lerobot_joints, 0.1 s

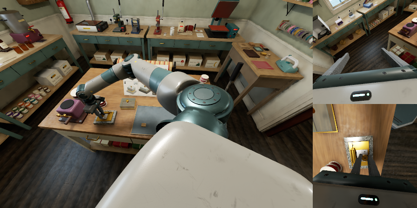R joints 77 31 -103 76 -97 68 -153, 680 -224 80, 0 0 -100, -34 94 0, 22. L joints -23 71 77 142 -96 93 24, 412 507 556, 81 4 -58, -7 -99 -16, 128. Torso joints 930. Base. Head -59 51. Camera 94 -63 769, 32 -54 -78, -86 -51 0
{"right_j1.pos": 76.6, "right_j2.pos": 30.9, "right_j3.pos": -102.9, "right_j4.pos": 75.6, "right_j5.pos": -96.9, "right_j6.pos": 68.0, "right_j7.pos": -152.6, "right_grip.pos": 17, "left_j1.pos": -23.4, "left_j2.pos": 70.8, "left_j3.pos": 76.8, "left_j4.pos": 142.3, "left_j5.pos": -95.5, "left_j6.pos": 93.3, "left_j7.pos": 23.9, "left_grip.pos": 100, "t1.pos": 929.6, "forward.pos": 0.0, "left.pos": 0.0, "turn_left.pos": 0.0, "pan.pos": -59.2, "tilt.pos": 51.1}

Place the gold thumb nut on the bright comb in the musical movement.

{"right_j1.pos": 76.2, "right_j2.pos": 30.8, "right_j3.pos": -102.9, "right_j4.pos": 75.3, "right_j5.pos": -97.2, "right_j6.pos": 67.6, "right_j7.pos": -152.7, "right_grip.pos": 10, "left_j1.pos": -23.4, "left_j2.pos": 70.8, "left_j3.pos": 76.8, "left_j4.pos": 142.3, "left_j5.pos": -95.5, "left_j6.pos": 93.3, "left_j7.pos": 23.8, "left_grip.pos": 100, "t1.pos": 929.6, "forward.pos": 0.0, "left.pos": 0.0, "turn_left.pos": 0.0, "pan.pos": -59.1, "tilt.pos": 51.1}
